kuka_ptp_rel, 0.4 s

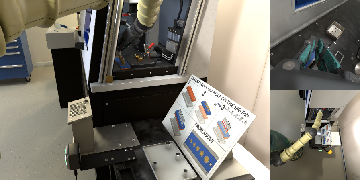R joints 105 -13 51 55 7 -41 98, 811 455 377, -14 77 -62, 98 18 0, 11. Torso joints 784. Camera 205 -518 630, 53 74 -41, 81 -59 0

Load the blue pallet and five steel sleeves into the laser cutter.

PTP_REL {A1 -0.10, A2 -0.30, A3 -0.06, A4 -0.29, A5 0.03, A6 0.00, A7 0.09}
GRIP(0.0)
